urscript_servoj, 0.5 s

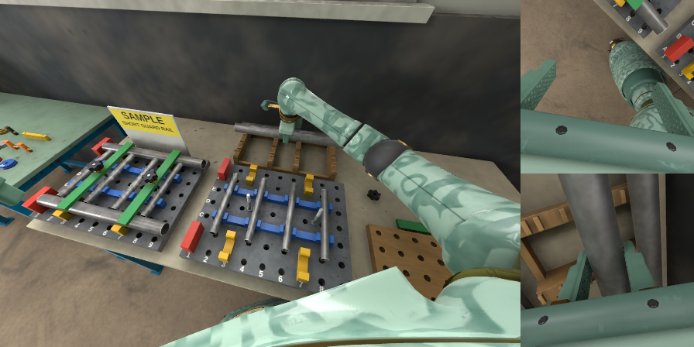R joints 67 27 -52 72 76 -111 5, 642 -261 93, 31 -16 -94, 82 -45 35, 36. L joints 169 66 -141 123 -97 114 -172, 348 332 326, 0 -1 -100, 0 -100 1, 110. Torso joints 335. Base. Head -15 51. Camera 142 -20 524, 61 -16 -77, -26 -97 0
servoj([1.1730, 0.4677, -0.9034, 1.2608, 1.3183, -1.9401, 0.0917]) # right
rq_move(172) # right
servoj([2.9583, 1.1538, -2.4525, 2.1399, -1.7006, 1.9977, -3.0086]) # left
rq_move(0) # left
set_torso([0.335])
set_base([0.000, 0.000, 0.0000])
set_head([-0.2613, 0.8832])

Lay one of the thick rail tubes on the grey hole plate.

servoj([1.1853, 0.5638, -1.0308, 1.7558, 1.7830, -2.3171, 0.7153]) # right
rq_move(254) # right
servoj([2.9572, 1.1561, -2.4538, 2.1423, -1.7024, 1.9959, -3.0070]) # left
set_torso([0.336])
